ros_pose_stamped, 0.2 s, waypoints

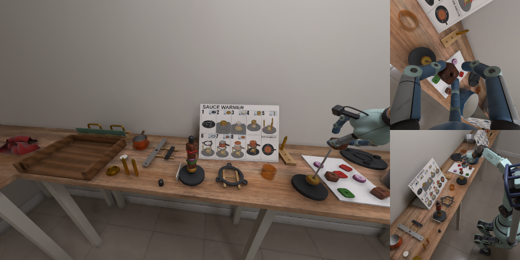R 467 -268 251, 66 -15 -74, 26 -87 41, 36, tips 0 -28 146, 20 12 145, -23 14 147. Base. Camera 100 210 478, 88 0 -47, 0 -100 0
pose: {position: {x: 0.4675, y: -0.2684, z: 0.2513}, orientation: {x: 0.910, y: 0.199, z: 0.328, w: 0.155}}
gripper: {position: 0.0362}
thumb: {thumb_x: 0.0000, thumb_y: -0.0285, thumb_z: 0.1462}
index: {index_x: 0.0201, index_y: 0.0116, index_z: 0.1451}
middle: {middle_x: -0.0228, middle_y: 0.0137, middle_z: 0.1466}
base: {forward: 0.0000, left: 0.0000, turn_left: 0.000}

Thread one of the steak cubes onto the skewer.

pose: {position: {x: 0.4745, y: -0.2694, z: 0.2424}, orientation: {x: 0.910, y: 0.199, z: 0.329, w: 0.156}}
gripper: {position: 0.0213}
thumb: {thumb_x: 0.0000, thumb_y: -0.0252, thumb_z: 0.1453}
index: {index_x: 0.0199, index_y: 0.0114, index_z: 0.1450}
middle: {middle_x: -0.0196, middle_y: 0.0093, middle_z: 0.1453}
base: {forward: 0.0000, left: 0.0001, turn_left: 0.000}
